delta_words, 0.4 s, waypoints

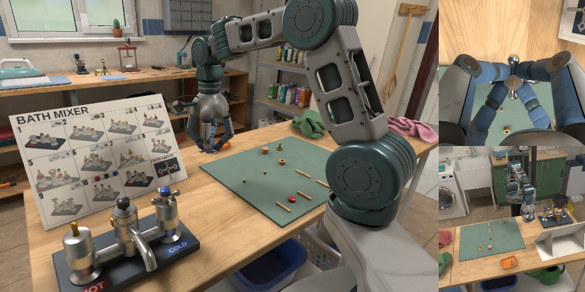R -23 318 703, 0 100 1, 14 -1 99, 19, tips 0 -16 155, 19 0 154, 0 22 155, -20 0 154. Base. Camera 478, 1 41 91, 100 -2 0

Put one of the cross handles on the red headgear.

R left 89 up 37 near 125 tipaway 0 close 15t500507496i491500495m500488494r509500495 B500500500
